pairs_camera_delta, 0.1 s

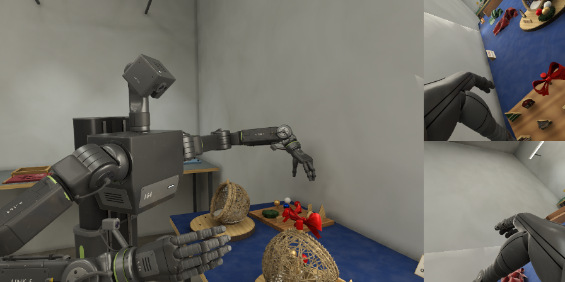R -8 155 485, 86 -15 48, 42 -32 -85, 81, tips 13 -10 103, 18 89 104, 3 90 105, -11 90 102, -24 88 86. L 379 149 1237, 13 99 12, -46 -4 89, 81, tips 13 11 103, 20 -89 104, 5 -90 105, -9 -34 59, -18 -33 53. Base. Camera 473, -2 -99 -10

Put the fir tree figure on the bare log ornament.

R: rotation rx=+0.0 ry=+0.0 rz=-0.1 | L: position x=+1 y=+2 z=-1 rotation rx=+0.0 ry=+0.0 rz=-0.1 thumb thumb_x=+0 thumb_y=-4 thumb_z=+1 index index_x=+0 index_y=+7 index_z=+1 middle middle_x=+0 middle_y=+5 middle_z=+0 ring ring_x=+0 ring_y=+0 ring_z=-4 little little_x=+0 little_y=+0 little_z=-3
